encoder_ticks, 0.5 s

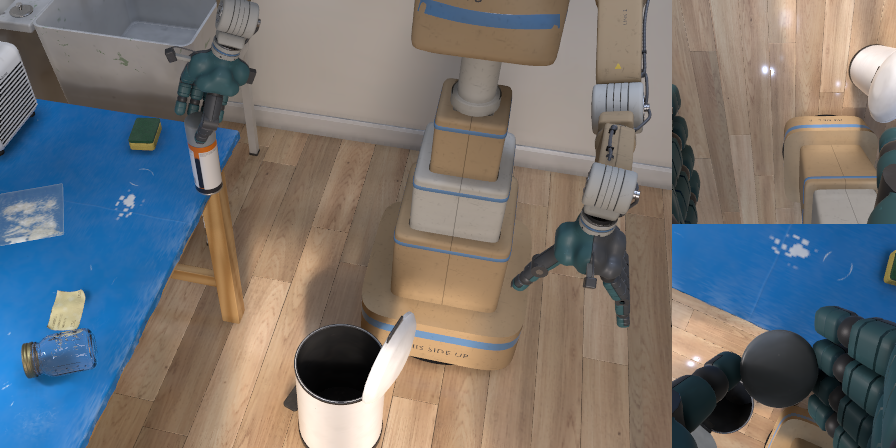R joints -1 74 115 -128 95 -2, 409 -577 1006, 16 -35 -92, -92 -40 0, 56, tips 0 -47 180, 43 35 184, 14 35 184, -14 35 184, -43 35 184. L joints 51 14 60 16 -109 98, 653 241 948, 0 0 -100, 0 -100 0, 156, tips 0 97 180, 43 -93 183, 14 -93 183, -14 -93 183, -43 -93 183. Torso joints 586. Camera 1622 21 2086, -66 -16 -73, -23 97 0
2041,2889,3353,589,3129,2027,56,0,-47,180,43,35,184,14,35,184,-14,35,184,-43,35,184,2626,2208,2731,2231,810,3163,156,0,97,180,43,-93,183,14,-93,183,-14,-93,183,-43,-93,183,586

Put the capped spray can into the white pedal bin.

2143,2657,3327,418,3182,1725,41,0,-26,176,43,25,182,14,24,182,-14,24,182,-43,25,181,2625,2207,2735,2230,807,3164,156,0,97,180,43,-93,183,14,-93,183,-14,-93,183,-43,-93,183,586
